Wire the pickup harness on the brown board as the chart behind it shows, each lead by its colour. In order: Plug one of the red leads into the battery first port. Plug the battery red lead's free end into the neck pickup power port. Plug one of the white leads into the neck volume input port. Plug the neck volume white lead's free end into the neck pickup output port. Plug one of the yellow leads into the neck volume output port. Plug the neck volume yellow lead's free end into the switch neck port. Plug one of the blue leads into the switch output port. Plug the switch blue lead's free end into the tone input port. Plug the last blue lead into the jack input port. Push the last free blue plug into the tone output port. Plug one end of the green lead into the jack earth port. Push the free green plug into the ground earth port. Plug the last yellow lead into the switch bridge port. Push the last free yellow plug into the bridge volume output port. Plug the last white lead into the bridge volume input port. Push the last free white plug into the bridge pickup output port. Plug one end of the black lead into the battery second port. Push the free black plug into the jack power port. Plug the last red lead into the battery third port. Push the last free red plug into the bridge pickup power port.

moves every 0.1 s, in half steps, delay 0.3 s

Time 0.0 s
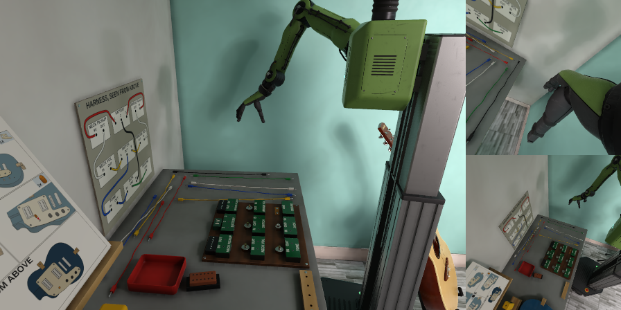C522 R516593589500600500404500527096t515488623i521606624m504606625r487607622e573481593

hold
E493499
E474496
E446491
E415486
E388481
E365478
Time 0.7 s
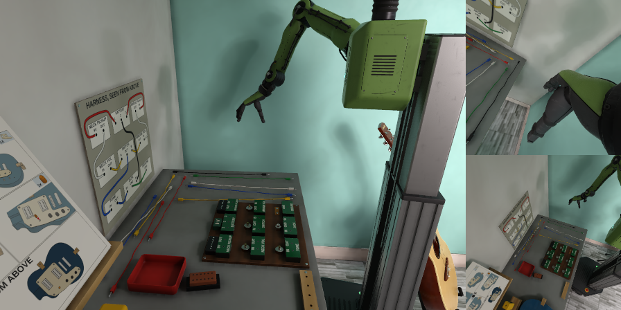C522 R516593589500600500404500527096t515488623i521606624m504606625r487607622e573481593

E349475
E341474
E341474
E350476
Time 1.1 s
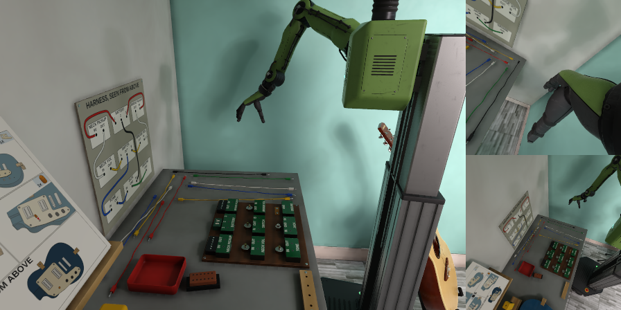C522 R516593589500600500404500527096t515488623i521606624m504606625r487607622e573481593

E366478
E390482
E419487
E452492
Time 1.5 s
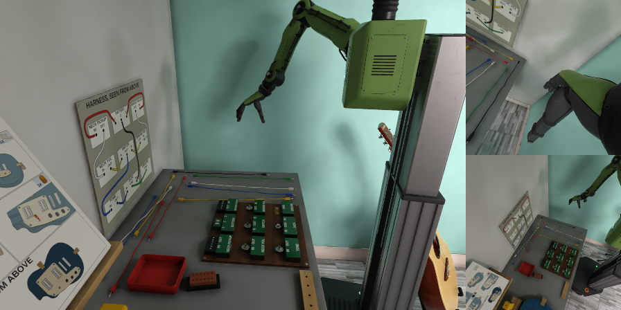C522 R516593589500600500404500527096t515488623i521606624m504606625r487607622e573481593

hold
hold
hold
hold
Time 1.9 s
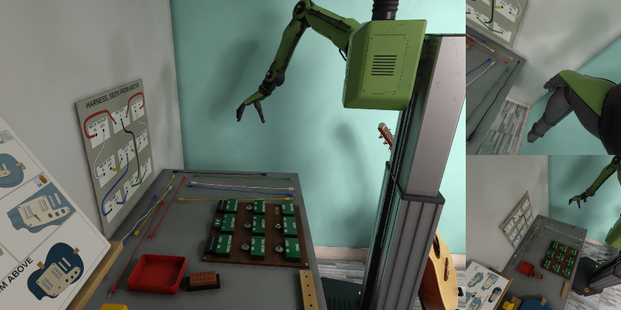C522 R516593589500600500404500527096t515488623i521606624m504606625r487607622e573481593

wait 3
B500500509
B500500525
R498500498 B500500542
R495500497 B500500555
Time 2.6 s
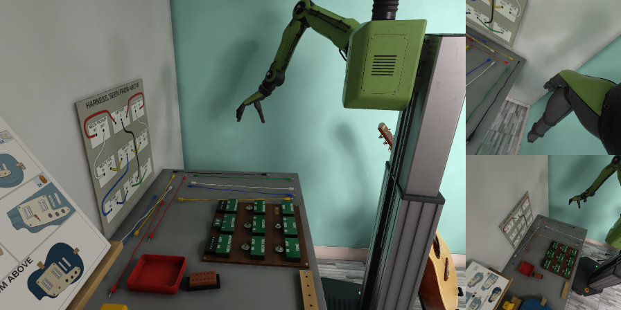C522 R516593589500600500404500527096t515488623i521606624m504606625r487607622e572481592

R496500497 B500500561
R498500496 B500500560
B500500553
B500500540
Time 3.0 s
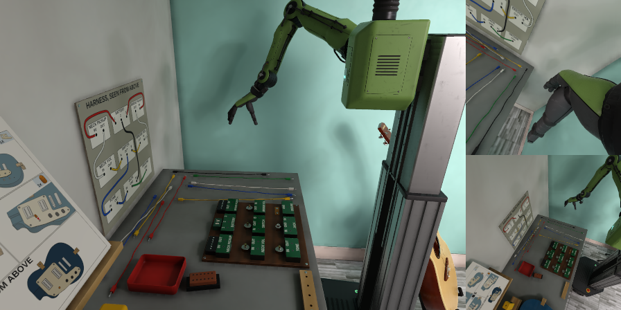C522 R504593577500600500401500516096t515488623i521606624m504606625r487607622e560481587

B500500523
R504500504 B500500509
B501500506
B501500512
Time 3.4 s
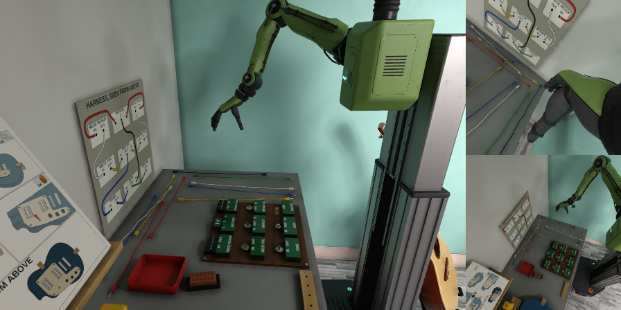C522 R489593557500600500400500500096t515488623i521606624m504606625r487607622e543480576

B502500520
B503500528
R497500496 B504500535
B504500542
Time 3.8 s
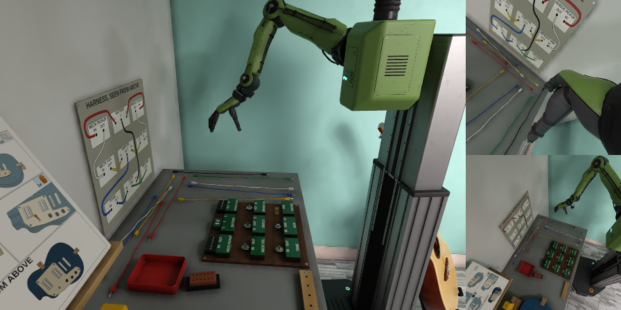C522 R487593554500600500400500496096t515488623i521606624m504606625r487607622e540481575

B505500548
B506500554
B506500558
R499500498 B507500564
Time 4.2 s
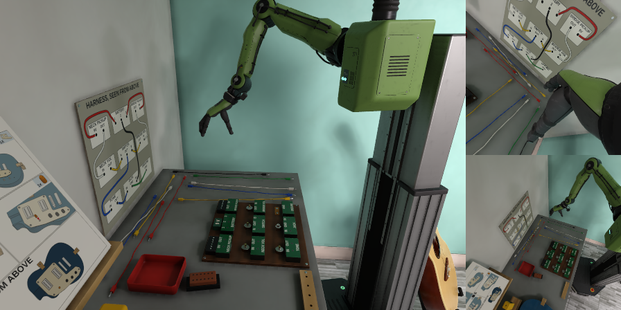C522 R478593540500600500401500486096t515488623i521606624m504606625r487607622e528481566

B507500568
B508501573
R501498498 B508501576
B508501578
